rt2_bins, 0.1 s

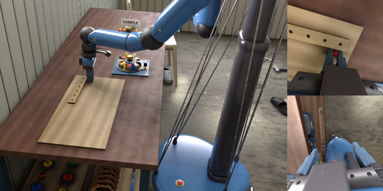R 178 -493 108, 0 0 -100, -94 -33 0, 94. L 590 82 23, 0 1 -100, 19 -98 -1, 13. Base. Camera 110 1288 783, 14 -82 -55, -98 -21 5

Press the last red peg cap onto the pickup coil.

0 128 128 128 128 128 128 0 128 128 128 128 128 128 255 128 128 128
